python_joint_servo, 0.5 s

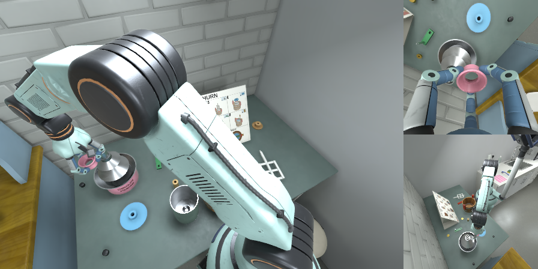R joints -28 34 81 -2 61 -54, 507 265 288, 0 0 -100, 13 99 0, 34, tips 0 -23 145, 22 13 146, -23 13 146. Torso joints 316. Base. Camera 29 162 804, 50 -40 -77, -62 -79 0
arm.servo_j([-0.481, 0.592, 1.419, -0.037, 1.059, -0.940])
arm.gripper.move(0.034)
arm.move_thumb(0.000, -0.023, 0.145)
arm.move_index(0.022, 0.013, 0.146)
arm.move_middle(-0.023, 0.013, 0.146)
torso.move(0.316)
base.move(0.000, 0.000, 0.000)

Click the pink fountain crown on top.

arm.servo_j([-0.375, 0.711, 1.220, -0.032, 1.134, -1.050])
arm.gripper.move(0.019)
arm.move_thumb(0.000, 0.007, 0.128)
arm.move_index(-0.018, -0.009, 0.115)
arm.move_middle(0.017, -0.009, 0.116)
